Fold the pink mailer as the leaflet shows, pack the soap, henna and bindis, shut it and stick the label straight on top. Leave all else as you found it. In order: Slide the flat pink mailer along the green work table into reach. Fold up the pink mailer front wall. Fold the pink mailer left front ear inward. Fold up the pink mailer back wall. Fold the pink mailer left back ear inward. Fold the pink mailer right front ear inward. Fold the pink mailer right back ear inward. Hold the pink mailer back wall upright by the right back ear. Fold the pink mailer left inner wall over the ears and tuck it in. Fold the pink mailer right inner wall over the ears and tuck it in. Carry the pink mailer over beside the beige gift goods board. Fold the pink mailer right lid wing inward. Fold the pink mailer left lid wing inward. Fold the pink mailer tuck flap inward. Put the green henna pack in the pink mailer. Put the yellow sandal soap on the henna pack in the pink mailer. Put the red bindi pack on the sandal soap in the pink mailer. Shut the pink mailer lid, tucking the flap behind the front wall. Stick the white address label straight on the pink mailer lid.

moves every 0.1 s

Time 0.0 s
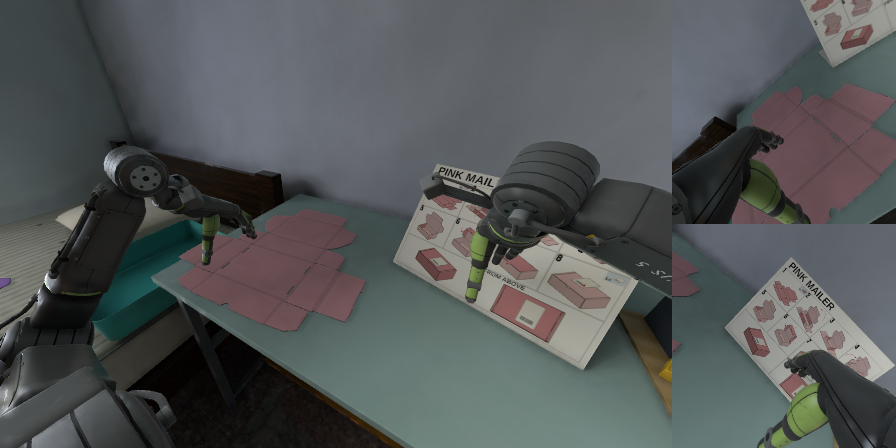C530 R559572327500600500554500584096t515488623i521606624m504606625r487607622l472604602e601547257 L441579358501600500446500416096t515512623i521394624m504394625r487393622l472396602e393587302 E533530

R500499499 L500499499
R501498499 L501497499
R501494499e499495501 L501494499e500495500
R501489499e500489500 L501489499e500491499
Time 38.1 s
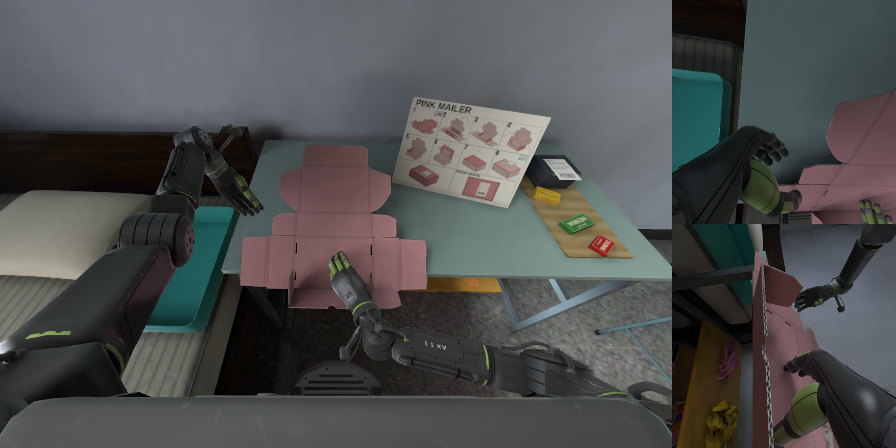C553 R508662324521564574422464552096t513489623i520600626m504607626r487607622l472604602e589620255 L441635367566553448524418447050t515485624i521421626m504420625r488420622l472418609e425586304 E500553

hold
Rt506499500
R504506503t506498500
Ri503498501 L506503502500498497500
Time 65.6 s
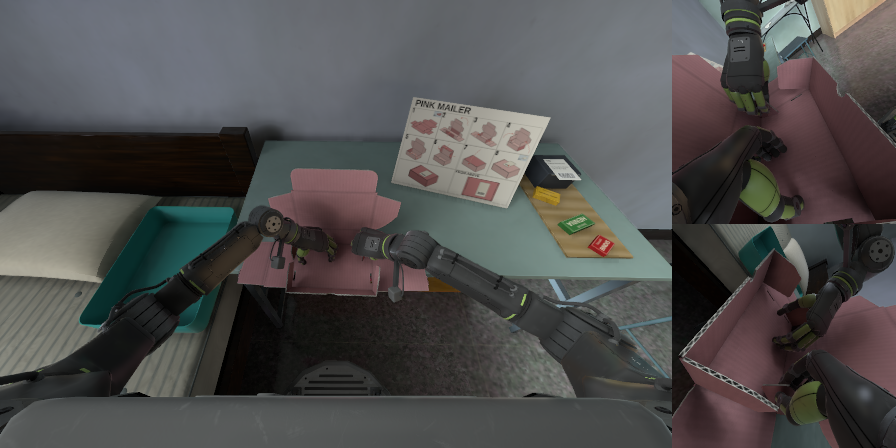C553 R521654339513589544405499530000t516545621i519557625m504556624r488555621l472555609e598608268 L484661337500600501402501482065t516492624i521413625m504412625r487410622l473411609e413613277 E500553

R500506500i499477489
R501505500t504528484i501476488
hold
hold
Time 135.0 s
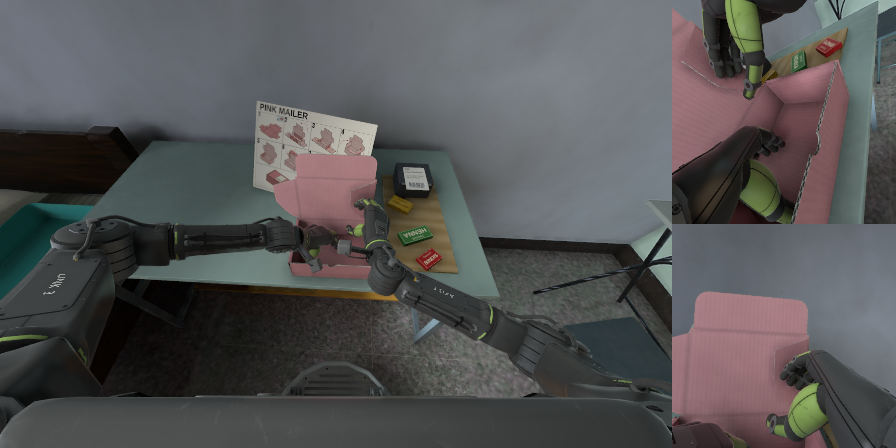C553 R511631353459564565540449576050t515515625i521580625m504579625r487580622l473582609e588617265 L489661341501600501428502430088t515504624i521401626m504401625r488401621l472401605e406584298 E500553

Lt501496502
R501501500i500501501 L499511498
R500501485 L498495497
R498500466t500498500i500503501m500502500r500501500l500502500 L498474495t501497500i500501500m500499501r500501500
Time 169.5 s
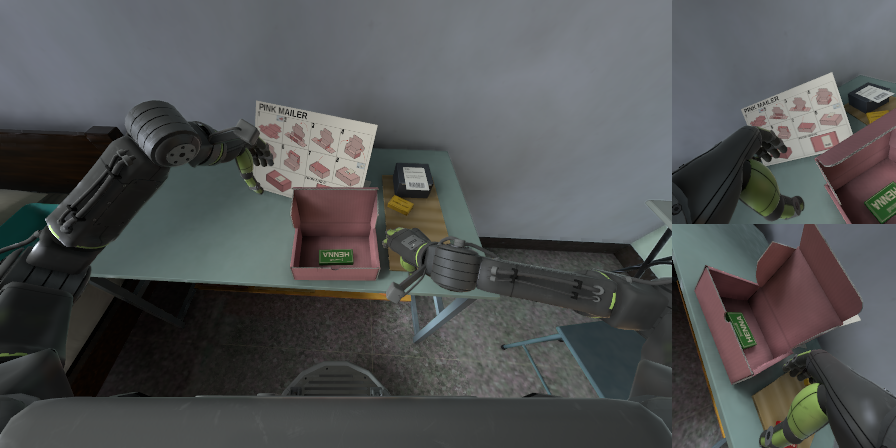C553 R540636323517597517450493587089t515495624i521599626m504598625r487599622l472597606e616584269 L459590350522597510493512401065t515493624i521414625m504413625r487413622l473412610e390585284 E500553

R528499541504487494500t500498500r500503500
R521500548503488495500m500501500l500502499
R514500551503489495500t500499500i500501500m500501500
R511500552503490496500
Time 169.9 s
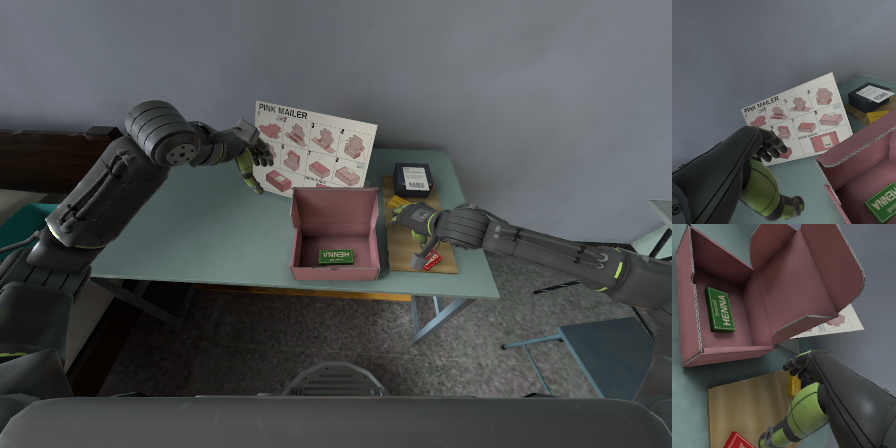C553 R549636344521595525435495576092t515493624i521601626m504600625r487600622l472600604e618578271 L458590350522597510493512401065t515493624i521414625m504413625r487413622l473412610e390584284 E500553

R510500552503491496500e488493523
R508500552503491496500e485492526
R507499552503491496500
R507500552503491496500
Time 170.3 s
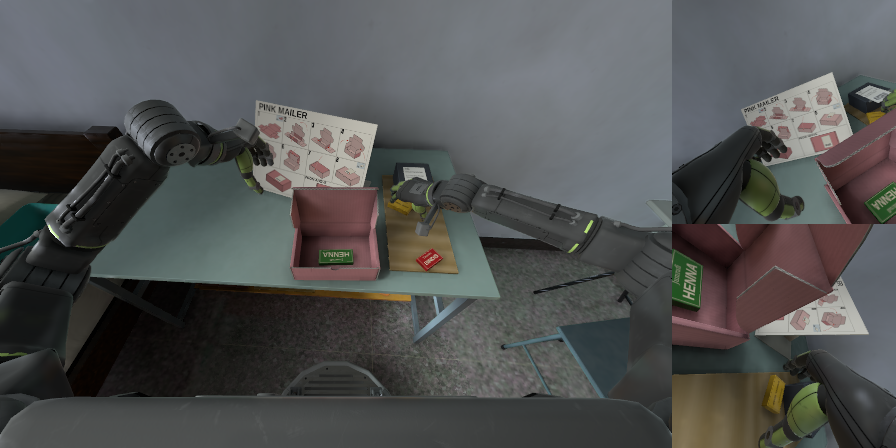C553 R552636364523593530427496568092t515493624i521601626m504600625r487600622l472600604e612575281 L459590350522597510493512401065t515493624i521414625m504413625r487413622l473412610e390584284 E500553

R507500552503491496500
R507500552503492496500
R506499541503494497500
R503499519502497498500
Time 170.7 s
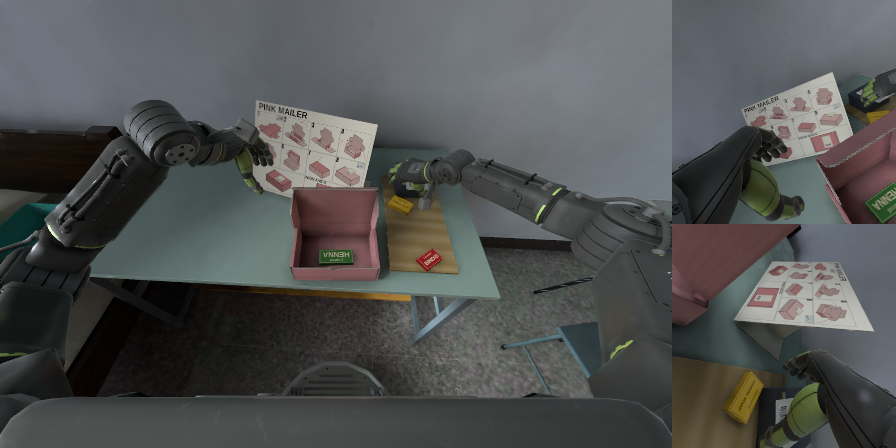C553 R556637387524590536419498558092t515493624i521601626m504600625r487600622l472600604e601573292 L459590350522597510493512401065t515493624i521414625m504413625r487413622l473412610e390584283 E500553

hold
hold
hold
hold
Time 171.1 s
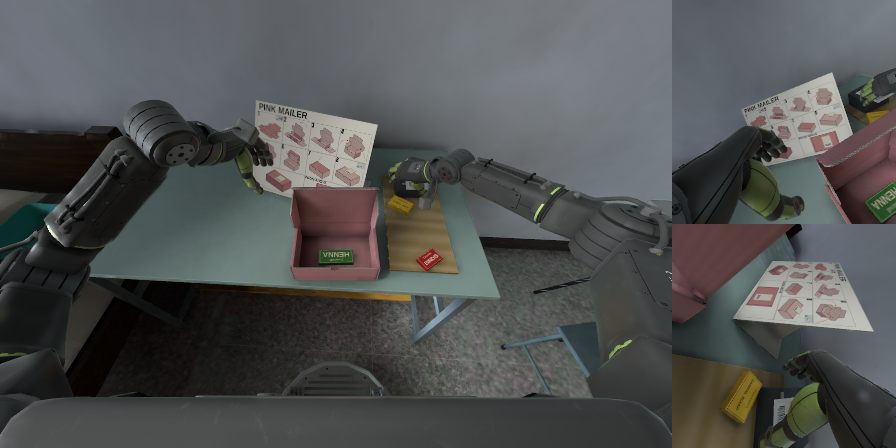C553 R556637387524590536419498558092t515493624i521601626m504600625r487600622l472600604e601573293 L458590350522597510493512401065t515493624i521414625m504413625r487413622l473412610e390584284 E500553

hold
R499500499
hold
R499499498
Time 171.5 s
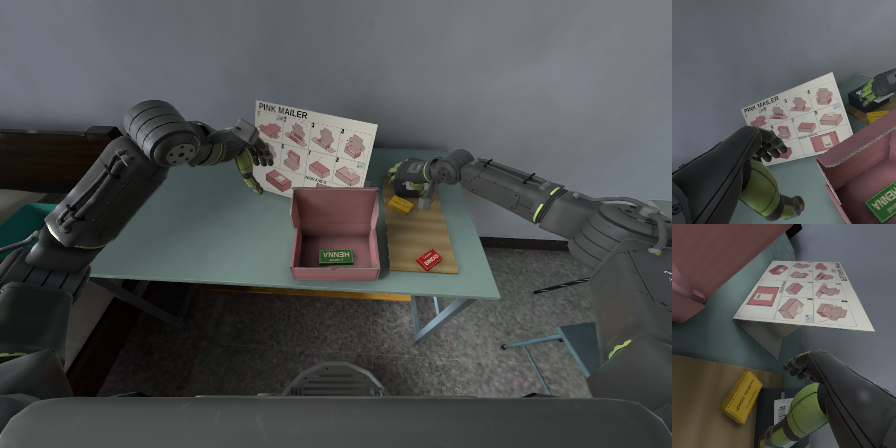C553 R556637387524590536419498558092t515493624i521601626m504600625r487600622l472600604e600573293 L459590350522597510493512401065t515493624i521414625m504413625r487413622l473412610e390584283 E500553

hold
hold
R499514498
R498529497
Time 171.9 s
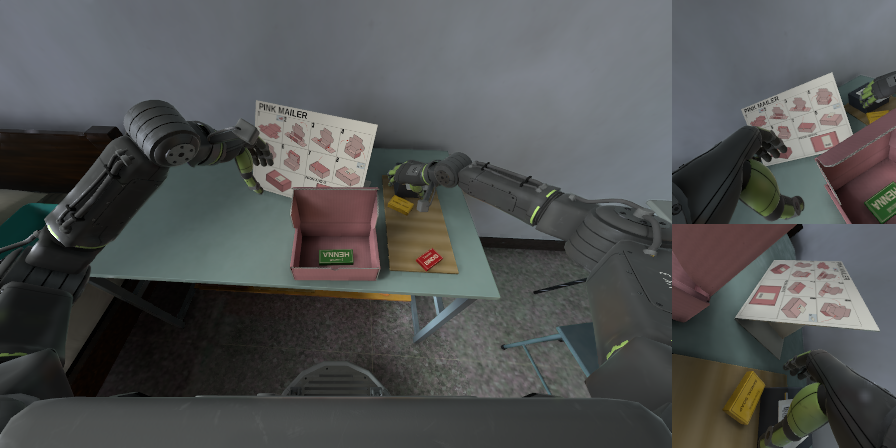C553 R555641386524590536419498558092t515493624i521601626m504600625r487600622l472600604e600574293 L459590350522597510493512401065t515493624i521414625m504413625r487413622l473412610e390584284 E500553

R498537497
R500534498e487514504
R499525498
R500515499
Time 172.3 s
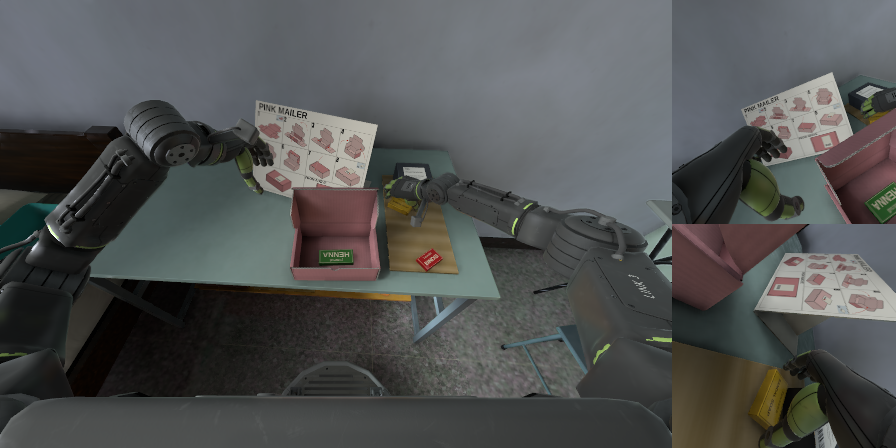C553 R555654386524590536419498558092t515493624i521601626m504600625r487600622l472600604e595580293 L459590350522597510493512401065t515493624i521414625m504413625r487413622l473412610e390584283 E500553

R499511498
R500511498
hold
R500501499
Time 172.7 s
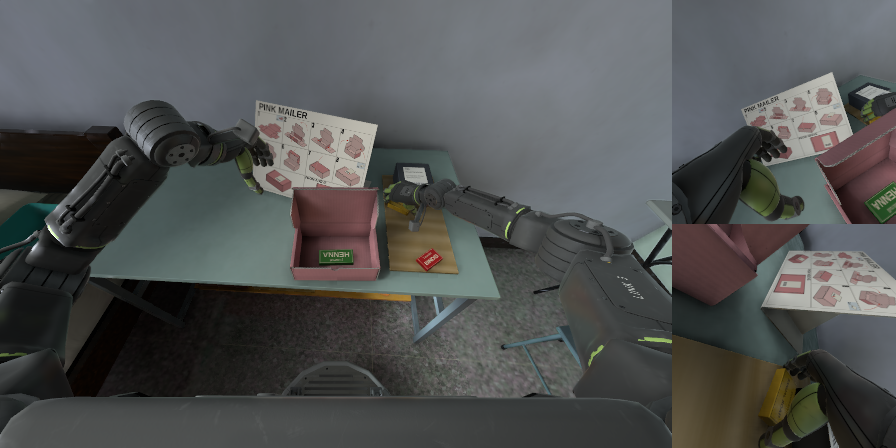C553 R555658386524590536419498558092t515493624i521601626m504600625r487600622l472600604e594583294 L459590350522597510493512401065t515493624i521414625m504413625r487413622l473412610e390584283 E500553

hold
Rt500512500i500489500m500488500r500489500l500493503
hold
Rt500510499i500491499m500488500r500489500l500494503
Rt500499500i500503500m500501500r500497500l500495502
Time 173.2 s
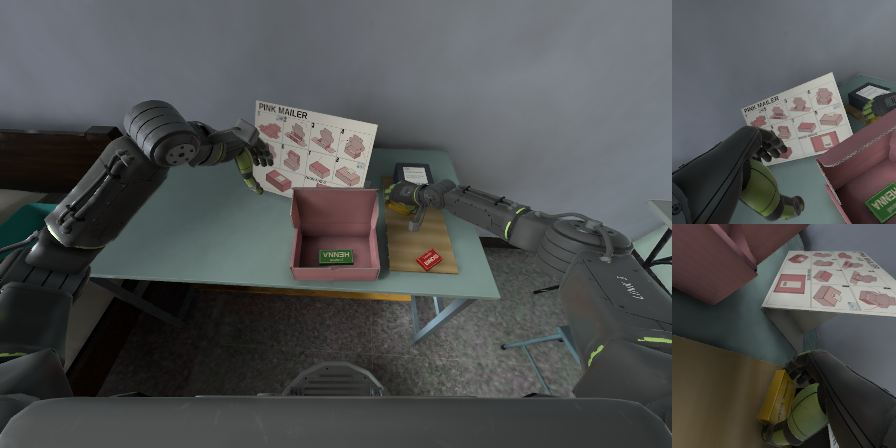C553 R555658386524590536419498558074t515501624i521591626m504591625r487589622l472594607e594583294 L459590350522597510493512401065t515493624i521414625m504413625r487413622l473412610e390584283 E500553

Rt500504501i500502500m500501500
Rt500509502i500499501m500499500
Rt500511501i500496501m500497500
Rm500495500
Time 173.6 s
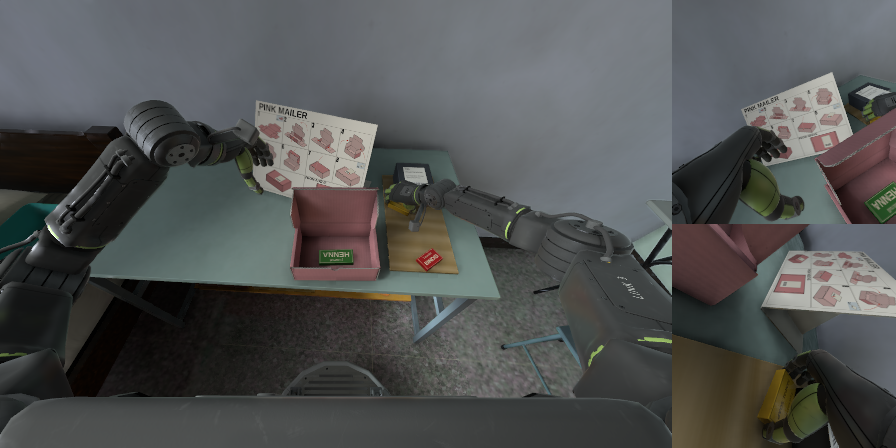C553 R555658386524590536419498558073t515504625i521592626m504592625r487589622l472590609e594583294 L459590350522597510493512401065t515493624i521414625m504413625r487413622l473412610e390584283 E500553

Ri500496500m500494500r500499500
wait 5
R500498499
R500497499
hold
hold
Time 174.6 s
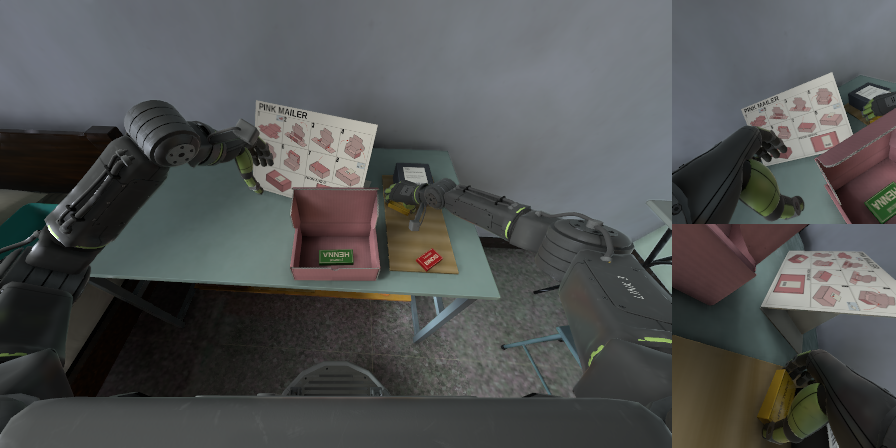C553 R555658386524590536419498558073t516504625i521592626m504592625r487588622l472590609e594583294 L459590350522597510493512401065t515493624i521414625m504413625r487413622l473412610e390584283 E500553

hold
R499476498
R499456496
R498451488500498500500
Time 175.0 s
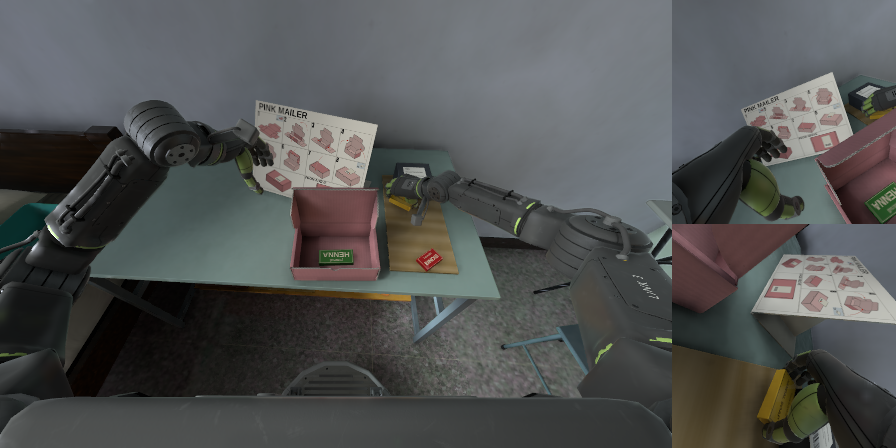C553 R555649386524590537419498558073t516504625i521592626m504592625r487588622l472590609e597579293 L459590350522597510493512401065t515493624i521414625m504413625r487413622l473412610e390584283 E500553

R496461475500496500500
R494473463500494500500
R493485453499492500500
R492492449499490500500e525491477
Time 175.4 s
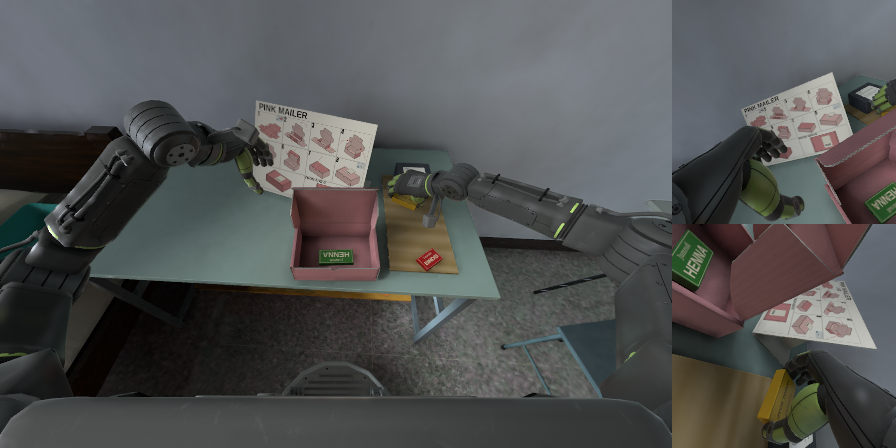C553 R552637372521590538414498551073t516504625i521592626m504592625r487588622l472590609e609573285 L459590350522597510493512401065t515493624i521414625m504413625r487413622l473412610e390584283 E500553

R491495448500490500500
R491497448500490500500
R491498447499490500500
R489498449499490500500
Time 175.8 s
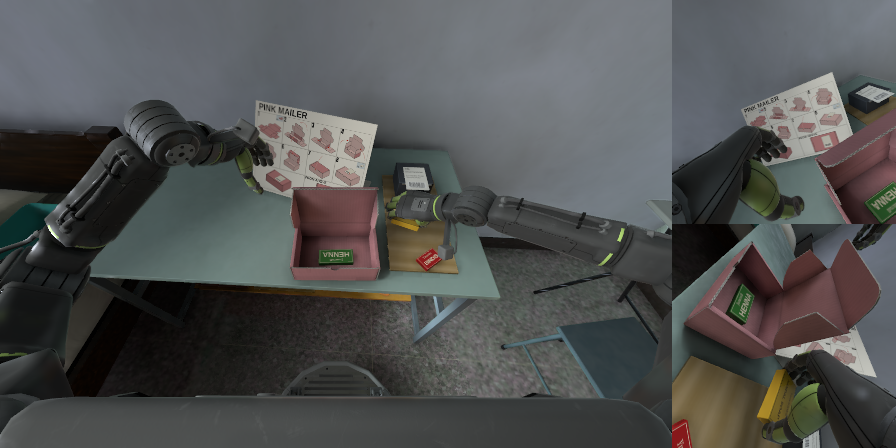C553 R548635350515590541407498538073t516504625i521592626m504592625r487588622l472590609e618571274 L459590350522597510493512401065t515493624i521414625m504413625r487413622l473412610e390584284 E500553

R485499449499490500500
R480499452500489500500
R474499455500489500500
R466498463499489500500
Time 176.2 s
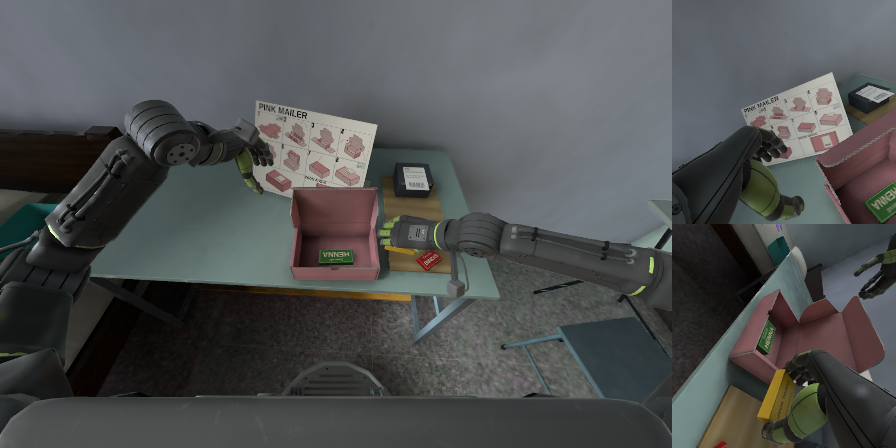C553 R540635330508590543403498523073t516504625i521592626m504592625r487588622l472590609e622571268 L459590350522597510493512401065t515493624i521414625m504413625r487413622l473412610e390584284 E500553

R459498473499489500500
R453499487500490500500e478512529
R450500498500492500500
R449500506500493500500
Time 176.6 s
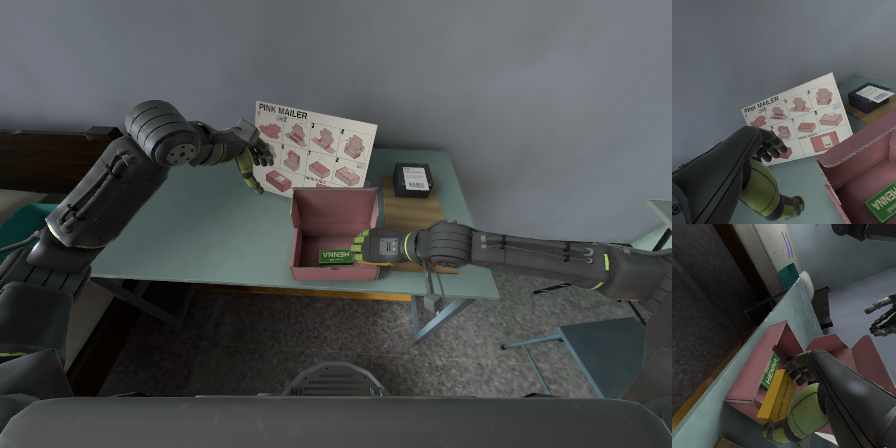C553 R520635323502590544400499508073t516504625i521592626m504592625r487588622l472590609e613577278 L459590350522597510493512401065t515493624i521414625m504413625r487413622l473412610e390584284 E500553

R450500511500494500500
R454501518500496501500
R460502523t499508500
R476501516
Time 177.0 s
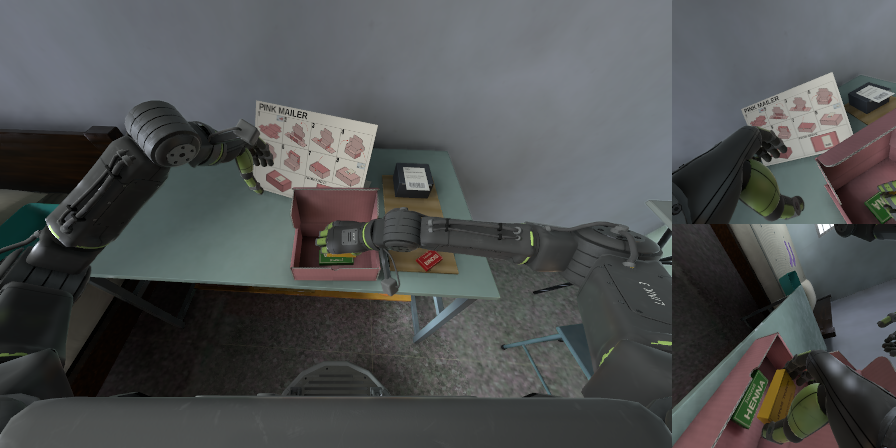C553 R501637331499590543400498502073t516503625i521592626m504592625r487588622l472590609e597582292 L459590350522597510493512401065t515493624i521414625m504413625r487413622l473412610e391584284 E500553

hold
hold
hold
hold
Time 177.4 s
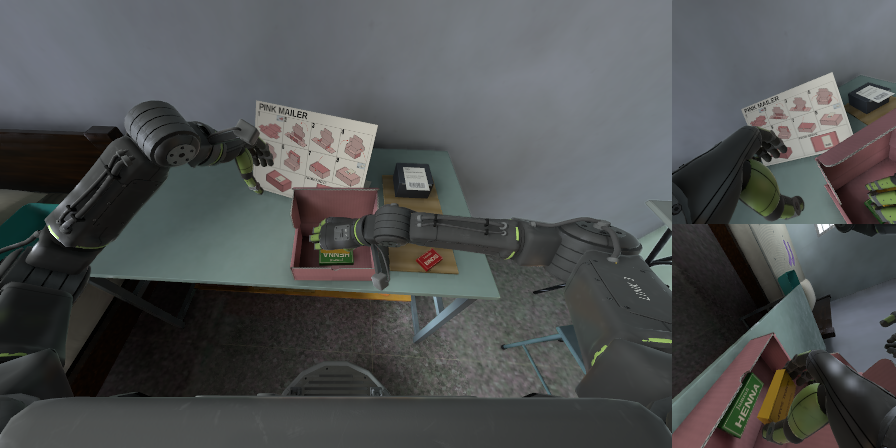C553 R498637332499590543400498502073t515503625i521592626m504592625r487588622l472590609e595582293 L459590350522597510493512401065t515493624i521414625m504413625r487413622l473412610e390584284 E500553

hold
R501500500
hold
hold
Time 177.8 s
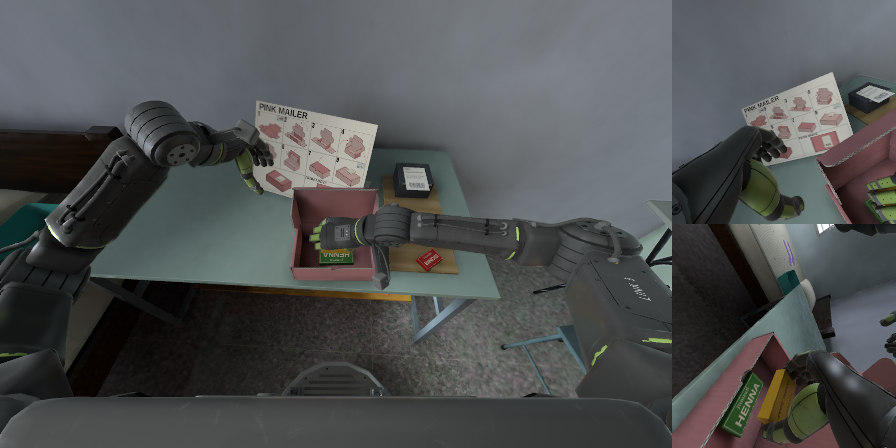C553 R499637333499590543400498502073t515503625i521592626m504592625r487588622l472590609e595582293 L459590350522597510493512401065t515493624i521414625m504413625r487413622l473412610e390584284 E500553

R501499499
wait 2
R500513506500501500500
R500528511500502500500
R501536508500502500500
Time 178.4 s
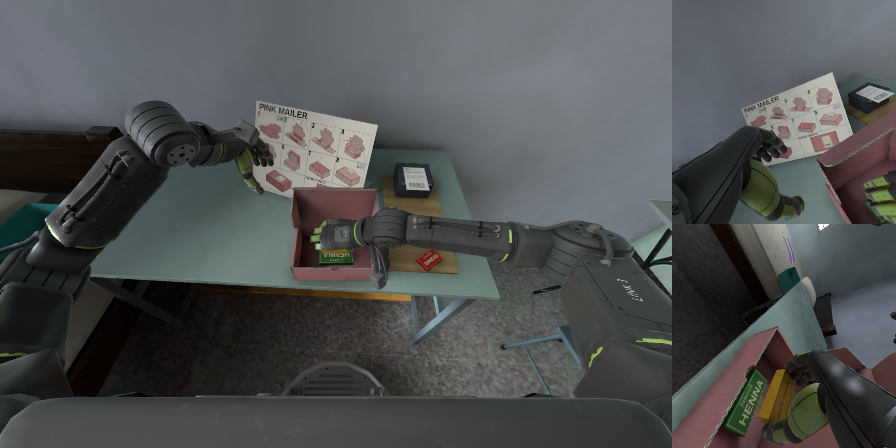C553 R499643335500590543400498504073t515503625i521592626m504592625r487588622l472590609e594585293 L459590350522597510493512401065t515493624i521414625m504413625r487413622l473412610e390584284 E500553

R501534503
R501524499
R500512498
R500505499
